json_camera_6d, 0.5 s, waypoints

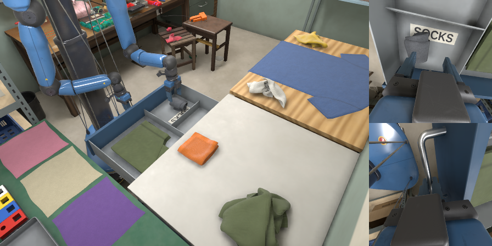R -339 -73 1461, 23 78 58, 74 25 -62, 12. L -59 -161 1432, 8 72 69, -64 57 -52, 70. Base. Camera 1047, -3 -69 -72
{"right": {"position": [-0.339, -0.073, 1.461], "rotation": [0.635, -0.572, 0.519, 0.739, 0.253, -0.625], "gripper": 0.012}, "left": {"position": [-0.059, -0.161, 1.432], "rotation": [0.761, 0.398, -0.512, -0.643, 0.566, -0.515], "gripper": 0.070}, "base": [0.000, 0.000, 0.000]}

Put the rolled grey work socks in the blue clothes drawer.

{"right": {"position": [-0.345, -0.077, 1.464], "rotation": [0.638, -0.570, 0.518, 0.741, 0.268, -0.616], "gripper": 0.000}, "left": {"position": [-0.059, -0.163, 1.432], "rotation": [0.761, 0.397, -0.514, -0.643, 0.566, -0.516], "gripper": 0.070}, "base": [-0.015, 0.000, 0.000]}
